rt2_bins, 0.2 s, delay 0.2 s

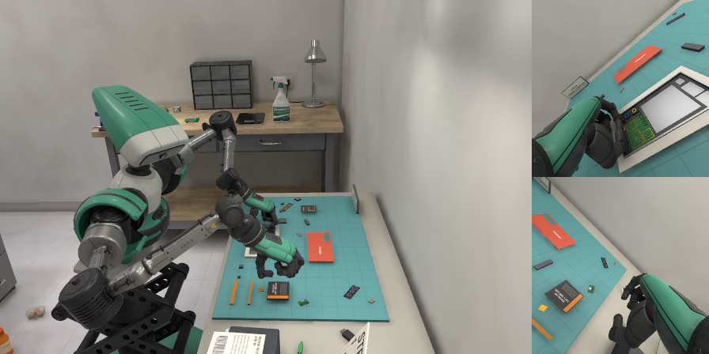R 538 -358 138, 0 0 -100, 98 18 0, 16, tips 17 25 106, 17 69 107, 6 43 74, -10 40 66, -22 39 60. L 474 75 9, 10 -1 -100, -100 0 -10, 0, tips 18 -41 104, 21 -51 105, 7 -45 63, -10 -43 57, -22 -42 51. Base. Camera 583 -1165 752, -8 91 -40, 100 6 -4

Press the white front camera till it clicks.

0 128 128 128 128 128 128 213 128 128 128 128 128 128 128 128 128 128 128 128 128 128 128 127 128 128 128 128 128 255 128 128 128 128 128 128 128 128 127 128 128 128 128 128 128 128 128 128
